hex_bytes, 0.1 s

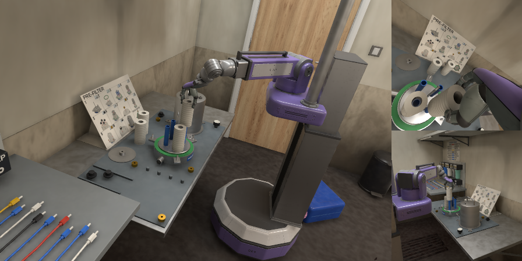R 40 554 1246, 4 100 -1, -73 4 68, 51, tips 15 13 122, 24 78 123, 6 80 123, -8 29 64, -17 31 56. Base. Camera 1555, 7 49 87, 99 -14 0

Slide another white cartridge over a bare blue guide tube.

8097FA8178008008009D0800800800800800800800800800800800800800800800800800800
